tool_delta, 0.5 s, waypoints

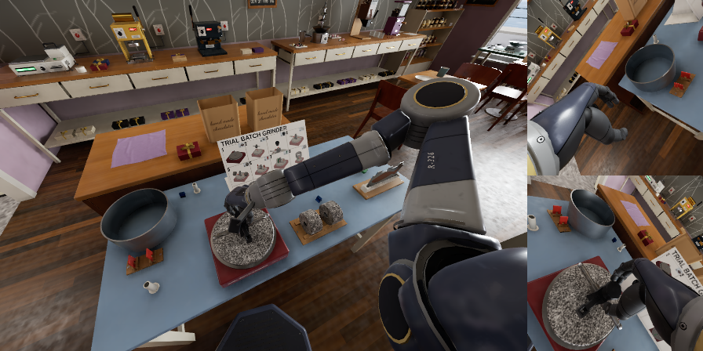R -71 491 285, 2 100 0, -79 1 61, 46, tips 15 16 124, 24 77 125, 6 77 125, -10 40 66, -21 39 60. L -657 406 124, 1 100 -2, -4 -2 -100, 52, tips 15 -14 125, 24 -80 125, 6 -80 125, -10 -40 66, -22 -39 60. Base. Camera 691, 0 73 68, 100 0 0

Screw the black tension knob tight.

R500502499499500437499t500500500i500500500m500500500r500500500l500500500 L499500500500500500499t500500500i500500500m500500500r500500500l500501500 B500500500
